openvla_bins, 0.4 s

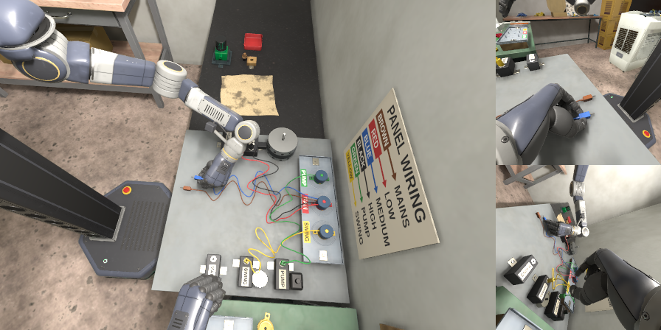R -67 271 508, 53 10 84, -7 -98 16, 10, tips 15 29 124, 15 65 126, 6 43 74, -10 40 66, -21 39 59. L -160 46 800, -61 26 75, 19 -87 46, 1, tips 16 -34 124, 16 -56 125, 6 -44 71, -10 -40 63, -21 -39 58. Base. Camera 752, 3 -45 -89

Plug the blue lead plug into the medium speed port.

128 128 128 128 128 128 28 128 128 128 128 128 128 128 128 128 128 128 128 128 128 128 131 116 113 129 163 100 0 128 134 130 127 123 130 128 128 124 128 128 124 128 128 127 128 128 128
